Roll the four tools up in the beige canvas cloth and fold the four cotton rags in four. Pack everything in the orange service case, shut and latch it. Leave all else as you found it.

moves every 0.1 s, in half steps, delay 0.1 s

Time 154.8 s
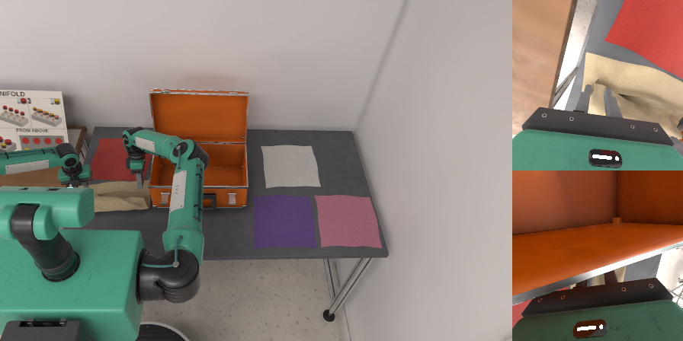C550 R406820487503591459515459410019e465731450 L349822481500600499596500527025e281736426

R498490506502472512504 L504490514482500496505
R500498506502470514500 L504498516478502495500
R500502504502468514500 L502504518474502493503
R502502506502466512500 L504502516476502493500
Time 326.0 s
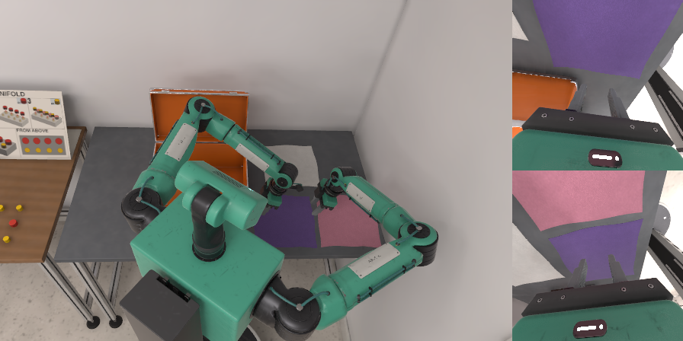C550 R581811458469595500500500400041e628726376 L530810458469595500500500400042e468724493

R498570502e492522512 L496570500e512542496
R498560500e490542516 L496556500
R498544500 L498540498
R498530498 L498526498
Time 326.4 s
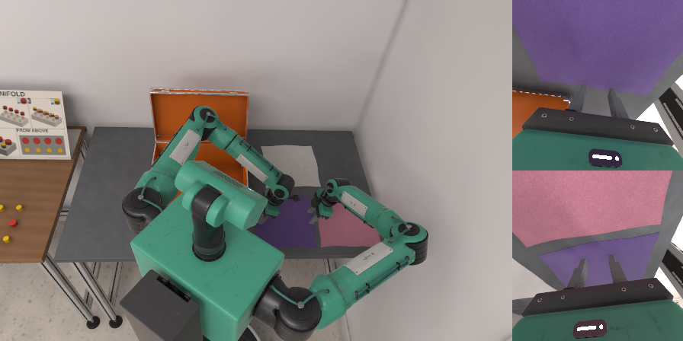C550 R581827459469595500500500400041e626733379 L530826458469595500500500400042e471733492

R500518498 L498518500
R498510498 L498512500
R498506498 L498506498
R498506498 L498506498500500500497
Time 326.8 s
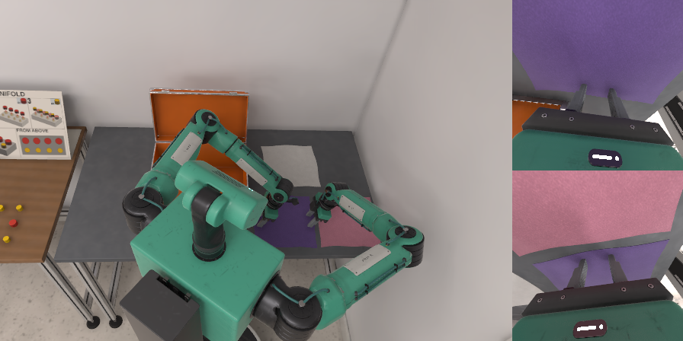C550 R581832459469595500500500400041e625737380 L530830458469595500500500400042e471735492

hold
hold
hold
hold
R498506498500500500494 L498506498498500500496
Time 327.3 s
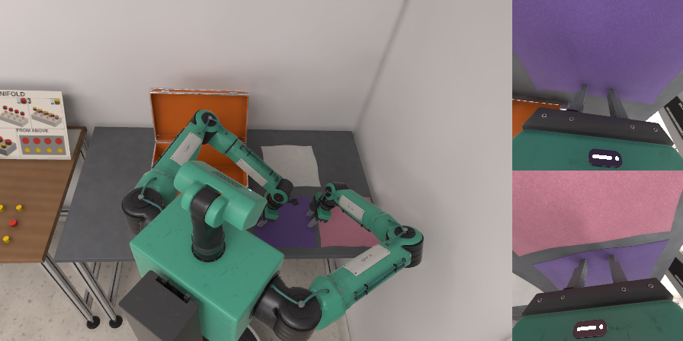C550 R581832459469595500500500400041e625737380 L530831458469595501500501400039e472736492

R498508498500500500490 L498508498498500500490
hold
R498508498500498500497
hold
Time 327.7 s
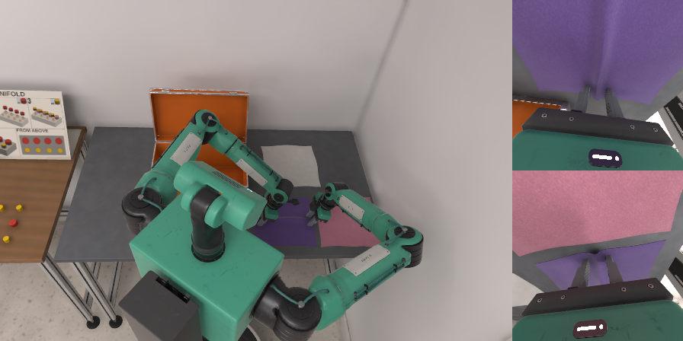C550 R581832459469595500501500400029e625737380 L530831458470595500500500400030e472736492

R498508498500500500494 L496508498500500500493
hold
R498508498500500500494 L496508498498500500494
hold
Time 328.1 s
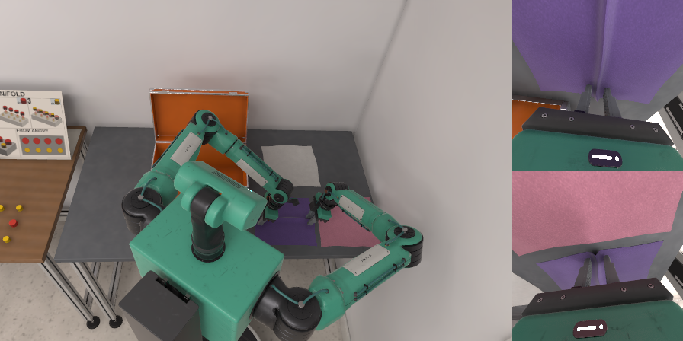C550 R581832459469595500501500400018e625737380 L530831458470595501500501400018e472736492

R498508498500500500493 L496508500498498502493
hold
R498508498500500500494 L496508500500500500494
R498508498500500500494 L496508500500500500494
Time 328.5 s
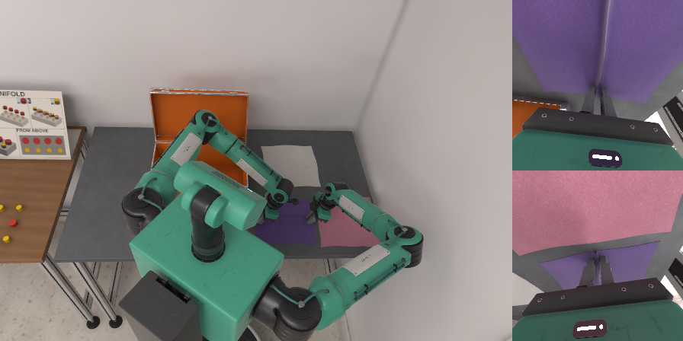C550 R581832459469595500501500400004e625737380 L530831458469595500501500400005e472736492

hold
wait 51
R498504496 L496504498
R498500496 L496502498
R498492498 L496494498
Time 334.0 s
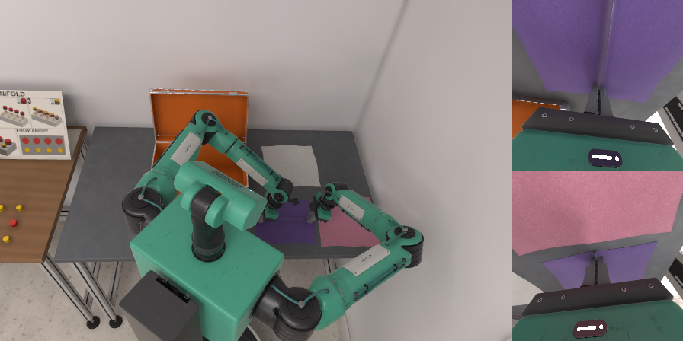C550 R581832459469595500501501400003e625737380 L530831458469595500501500400003e472736492

R498482498 L496484498
R498472498 L496472500
R498466500 L498466500
R498460506 L498462506
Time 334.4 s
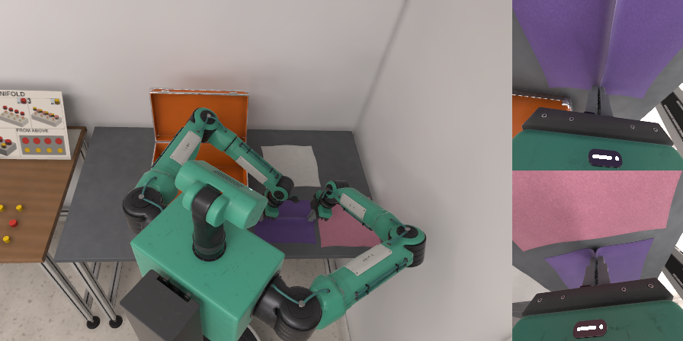C550 R581828459469595500501500400003e626735379 L530827458469595500501500400003e470734492

R498456510 L498458510
R498454512e498494506 L498454514e490470504
R498452514e494478512 L498452514e496484500
R498450514 L498450514e486472504
